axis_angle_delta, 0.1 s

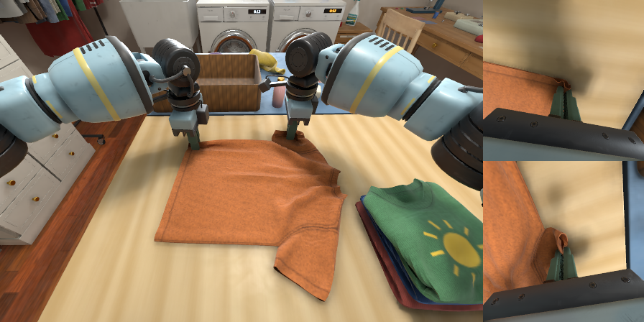R 656 -130 815, 0 -1 -100, 100 -5 0, 3. L 612 130 814, 0 0 -100, 100 -6 0, 3. Base. Camera 231 1 1173, 67 1 -74, 2 -100 0

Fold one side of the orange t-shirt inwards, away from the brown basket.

right position: 0.4 0.0 0.6; rotation: -0.38 -0.92 -0.03 0.1; gripper: 0.0
left rotation: 0.50 0.79 -0.35 0.1; gripper: 0.0
